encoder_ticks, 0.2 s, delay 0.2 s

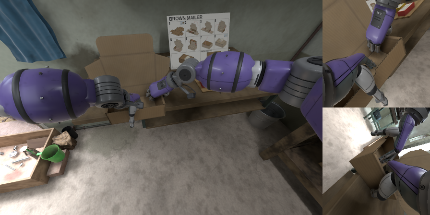R joints 113 42 -97 91 87 -35 -55, 611 -88 843, 52 -6 -85, -3 100 -9, 29, tips 16 30 123, 21 76 125, 4 72 125, -13 68 122. L joints 119 33 -105 109 51 -61 70, 524 28 840, -5 2 -100, -94 33 6, 96, tips 15 9 124, 21 -102 126, 5 -105 125, -12 -103 122. Torso joints 367. Base. Camera 181 -15 1245, 66 -13 -74, -19 -98 0
3332,2521,943,3087,3040,1649,1425,29,16,30,123,21,76,125,4,72,125,-13,68,122,3405,2422,858,3293,2627,1356,2848,96,15,9,124,21,-102,126,5,-105,125,-12,-103,122,367,0,0,2048

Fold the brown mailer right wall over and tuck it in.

3323,2527,954,3077,3070,1652,1397,11,16,35,122,21,67,124,4,68,124,-13,68,122,3400,2414,852,3269,2658,1360,2827,96,15,9,124,21,-104,125,4,-108,127,-12,-104,122,366,0,0,2048
